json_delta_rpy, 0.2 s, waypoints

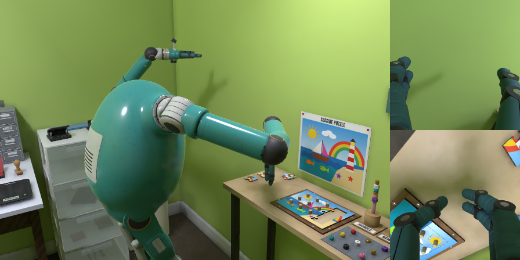R 436 -267 55, -1 0 -100, 60 80 -1, 21, tips 0 -20 146, 12 18 147, -12 18 147. L 451 348 533, 96 -27 -7, -27 -96 2, 126, tips 0 75 145, 12 -74 147, -12 -74 147. Base. Camera -451 -1201 650, 48 83 -28, 86 -50 -3

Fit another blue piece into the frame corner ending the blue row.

{"right": {"position": {"x": 2.7, "y": 50.4, "z": 0.1}, "rotation": {"roll": 0.3, "pitch": -0.1, "yaw": 0.2}, "grip": 0.16, "thumb": {"thumb_x": 0.0, "thumb_y": -0.1, "thumb_z": 0.0}, "index": {"index_x": 0.0, "index_y": 0.0, "index_z": -0.1}, "middle": {"middle_x": 0.0, "middle_y": 0.1, "middle_z": -0.1}}, "left": {"position": {"x": -0.1, "y": 0.1, "z": 0.2}, "rotation": {"roll": 0.0, "pitch": 0.0, "yaw": -0.1}}, "base": {"forward": -0.3, "left": 0.1, "turn_left": 0.0}}
